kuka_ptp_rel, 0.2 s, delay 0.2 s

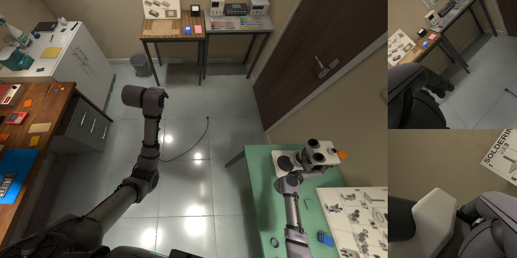R joints -6 26 89 104 48 15, 506 -539 255, 98 -17 8, -17 -99 3, 83, tips 17 -2 125, 25 96 127, 5 95 126, -15 94 124, -41 107 100. L joints 26 -2 108 -2 -96 -1, 565 262 351, 0 0 -100, -100 0 0, 96, tips 15 12 123, 26 -105 124, 5 -106 125, -16 -106 122, -40 -102 103. Torso joints 612. Base. Head 13 65. Camera 218 14 922, 40 9 -91, 23 -97 0

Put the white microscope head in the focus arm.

R: PTP_REL {A1 0.31, A2 -0.55, A3 -1.15, A4 -0.71, A5 -0.46, A6 0.92}
R: GRIP(67.5)
